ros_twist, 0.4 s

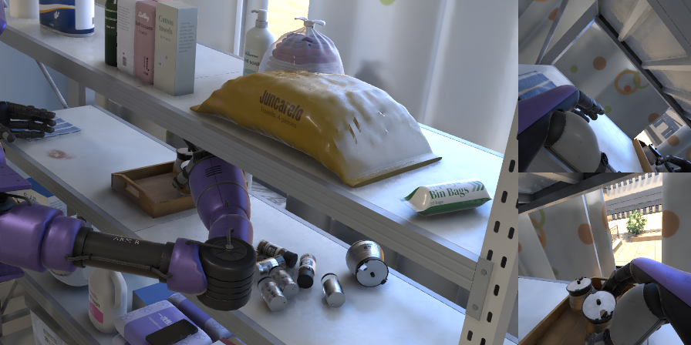R 780 -101 68, 0 74 -67, 99 9 10, 89, tips 28 22 218, 42 134 220, 11 140 220, -18 74 99, -39 73 89. L 518 452 91, 44 -90 -9, -90 -43 -5, 168, tips 26 19 216, 37 -182 218, 7 -183 219, -22 -184 213, -49 -181 180. Camera -458 -1663 948, 64 66 -39, 74 -66 9

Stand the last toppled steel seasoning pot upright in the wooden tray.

right_twist: {linear: {x: 0.000, y: 0.000, z: 0.000}, angular: {x: 0.00, y: 0.00, z: 0.00}}
right_gripper: {position: 0.113}
right_thumb: {thumb_x: -0.001, thumb_y: -0.011, thumb_z: 0.000}
right_index: {index_x: 0.000, index_y: 0.024, index_z: 0.000}
right_middle: {middle_x: 0.000, middle_y: 0.017, middle_z: 0.000}
right_ring: {ring_x: 0.002, ring_y: -0.007, ring_z: 0.026}
right_little: {little_x: 0.003, little_y: -0.008, little_z: 0.020}
left_twist: {linear: {x: 0.000, y: 0.000, z: 0.000}, angular: {x: 0.00, y: 0.00, z: 0.00}}
left_gripper: {position: 0.168}
left_thumb: {thumb_x: 0.000, thumb_y: 0.000, thumb_z: 0.000}
left_index: {index_x: 0.000, index_y: 0.000, index_z: 0.000}
left_middle: {middle_x: 0.000, middle_y: 0.000, middle_z: 0.000}
left_ring: {ring_x: 0.000, ring_y: 0.000, ring_z: 0.000}
left_little: {little_x: 0.000, little_y: 0.000, little_z: 0.000}
